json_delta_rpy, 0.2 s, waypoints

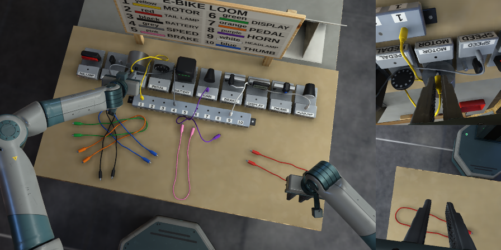R 447 -397 1033, -17 0 -99, 0 100 0, 28. L 803 260 931, 61 0 -79, -1 100 0, 12. Base. Camera 340 -67 2308, 22 5 -98, 19 -98 -1

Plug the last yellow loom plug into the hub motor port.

{"right": {"position": {"x": 0.3, "y": -0.6, "z": -0.1}, "rotation": {"roll": 0.1, "pitch": 0.0, "yaw": 0.0}}, "left": {"position": {"x": 2.3, "y": 0.2, "z": -39.0}, "rotation": {"roll": -0.2, "pitch": -0.6, "yaw": -0.5}, "grip": 0.00}, "base": {"forward": -0.2, "left": 0.0, "turn_left": 0.0}}
